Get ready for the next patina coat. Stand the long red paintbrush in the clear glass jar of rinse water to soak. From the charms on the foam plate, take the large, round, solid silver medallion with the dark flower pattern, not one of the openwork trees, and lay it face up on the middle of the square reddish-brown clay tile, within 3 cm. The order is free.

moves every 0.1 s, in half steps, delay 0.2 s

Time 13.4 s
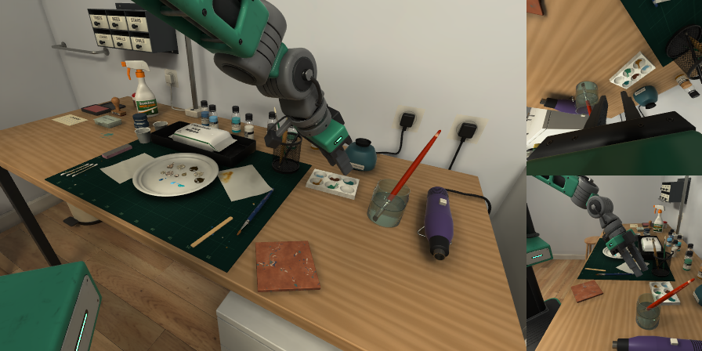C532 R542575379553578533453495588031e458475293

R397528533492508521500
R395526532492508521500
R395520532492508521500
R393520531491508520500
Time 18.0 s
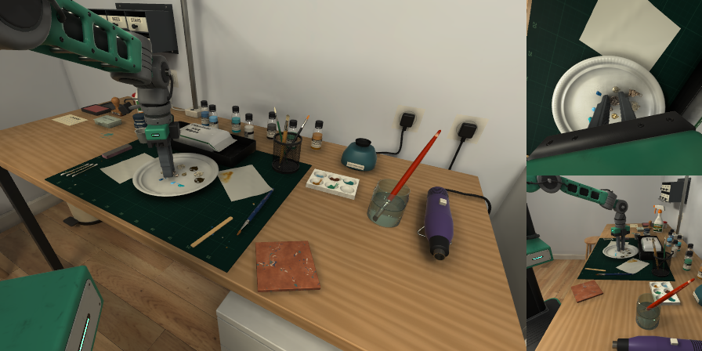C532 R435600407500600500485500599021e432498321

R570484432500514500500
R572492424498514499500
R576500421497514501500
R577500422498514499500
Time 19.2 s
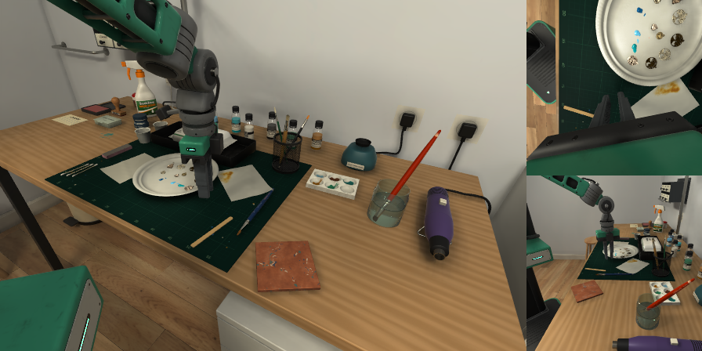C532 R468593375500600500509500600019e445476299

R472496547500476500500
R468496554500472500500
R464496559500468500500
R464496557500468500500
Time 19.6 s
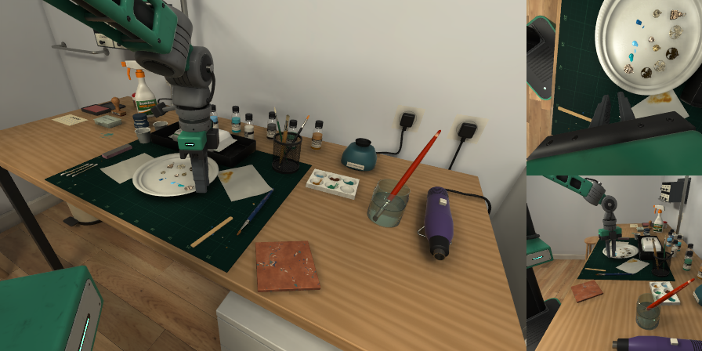C532 R464592380500600500498500600019e443478302

R469494550502472501500
R475496540502478501500
R485502522500488500500
R495506509
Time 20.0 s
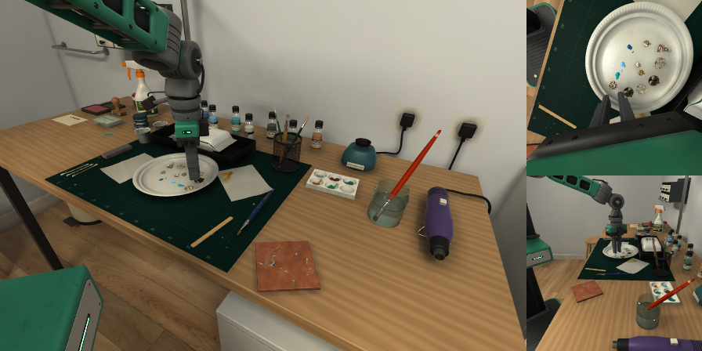C532 R457591392500600500476500597019e441484310

R500504500
R501502498502500501500
hold
hold
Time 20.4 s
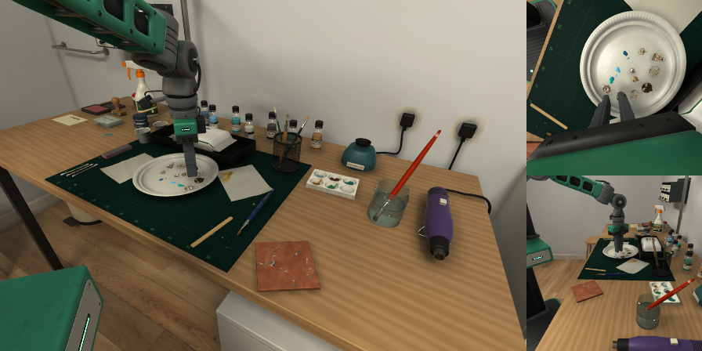C532 R455592395500600499471501596019e440486312

hold
R490512498
R481524495
R481530493
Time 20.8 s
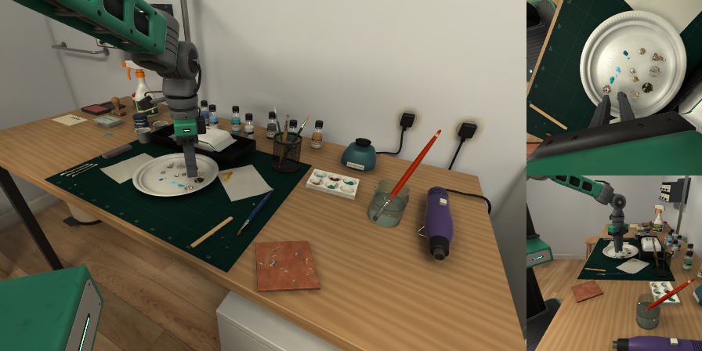C532 R455592395500600500471500596019e440486311

R489528496
R494522498
R498516499
R500510500
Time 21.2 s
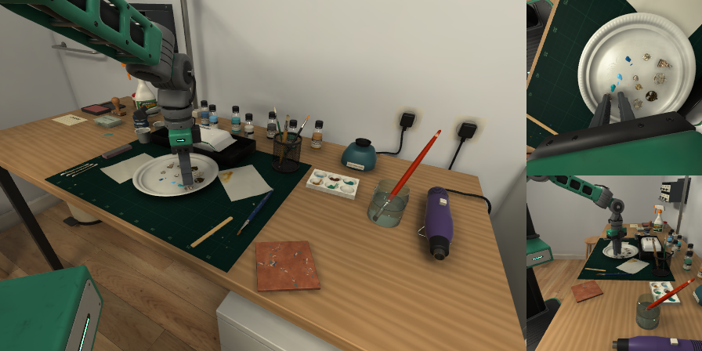C532 R452598394500600500471500596019e439487312

R500508500
R500504500
hold
hold
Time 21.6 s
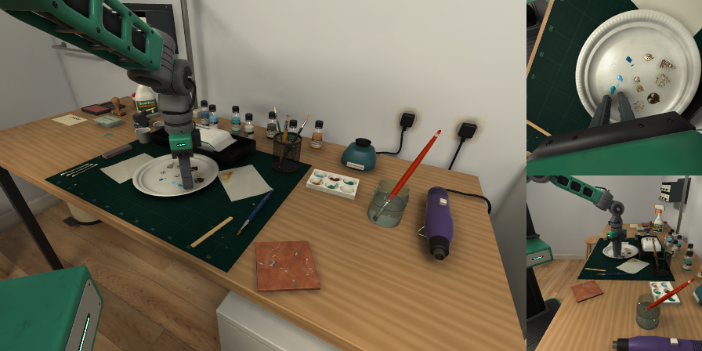C532 R452600394500600500471500596019e439488313

R498502506
R496502511
R496502518
R495502519
R496502518
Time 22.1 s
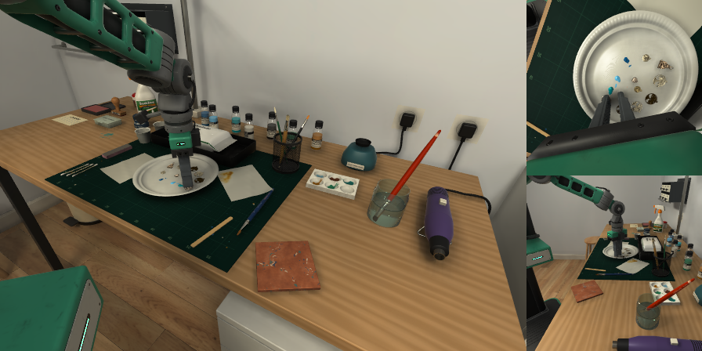C532 R451600396500600500471500596019e439489314

R495500515500500500508
R497498509
R499494504
R503488492
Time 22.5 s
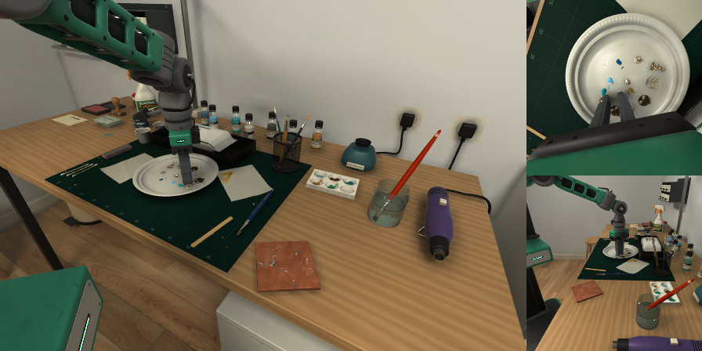C532 R450600399500600500471500596019e439492316

R505484485
R507490481
R507498481
R504502489
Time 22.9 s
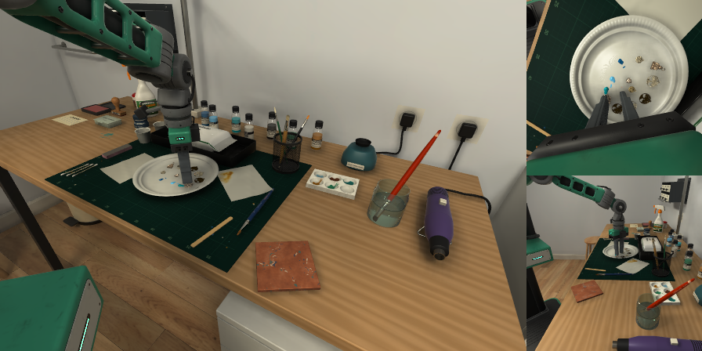C532 R451598397500600500471500596027e439490315

R501504496
hold
R500504500
hold
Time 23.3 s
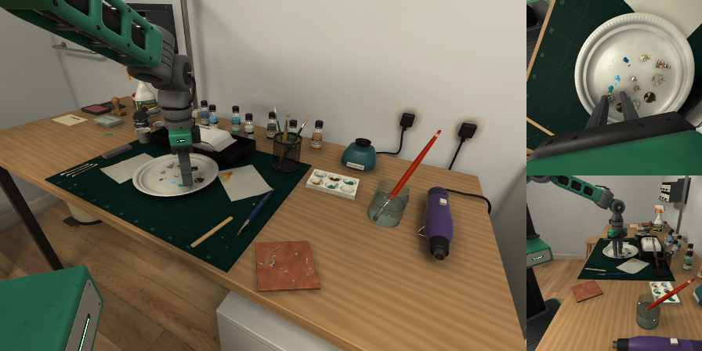C532 R451599395500600500471500596027e439488313

hold
hold
R498500495500486500500
R497500490500474500500
R497502490500474500500
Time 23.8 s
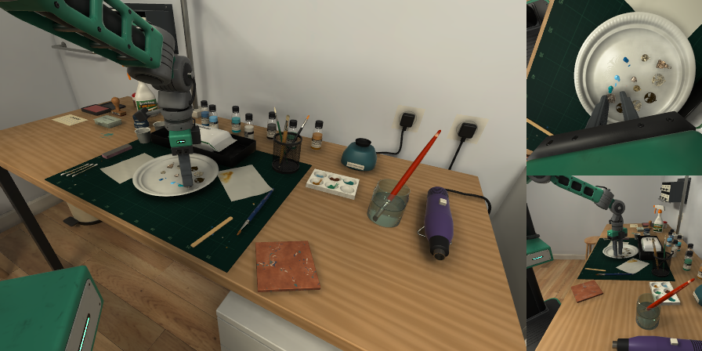C532 R451599395500600500471500596027e439489313

R498504493500482500500
R499506496
R500506500
R502508501
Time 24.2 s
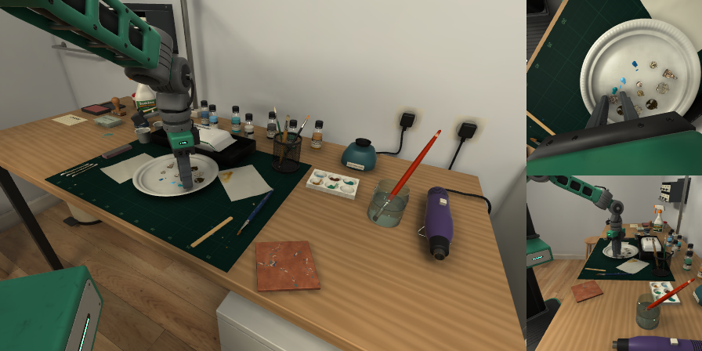C532 R451600394500600500456500590027e439488312

R500508500
hold
hold
R500502500500500500492
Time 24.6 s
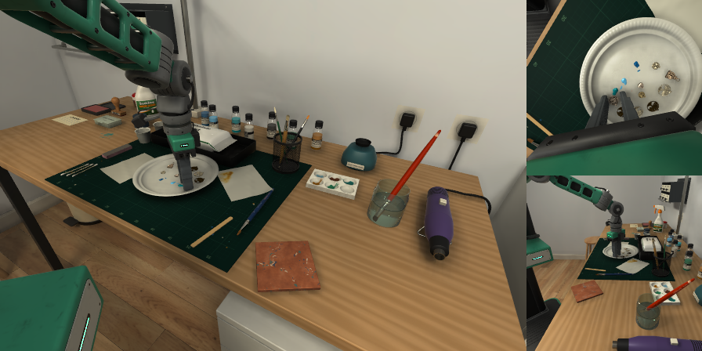C532 R451601394500600500455500589027e439488313

hold
hold
hold
hold
hold
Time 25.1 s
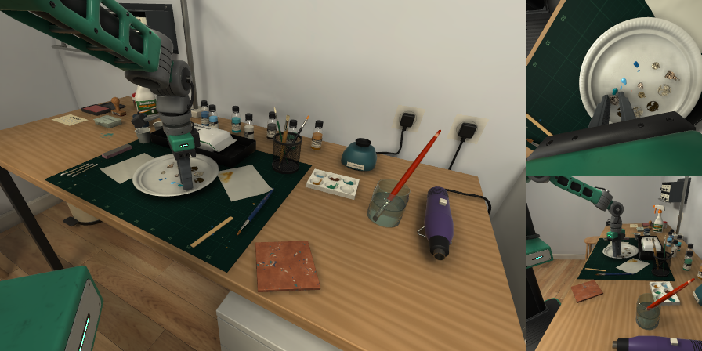C532 R451601394500600500455500589020e439488313

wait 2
R501480496
R508460490
R531454469
R553468443500502500500
R567482427
